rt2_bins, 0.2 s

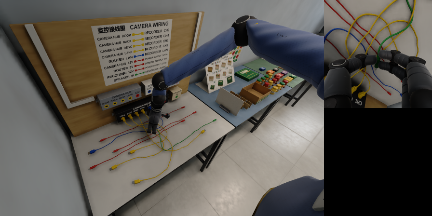R 738 -212 81, 7 8 -99, -62 78 2, 2, tips 0 -14 159, 15 10 159, -15 12 160. Base. Camera 288 185 822, 51 -53 -68, -68 -73 6

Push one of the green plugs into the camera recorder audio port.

0 148 90 128 127 128 91 255 128 129 127 128 127 127 128 127 127 128 128 128
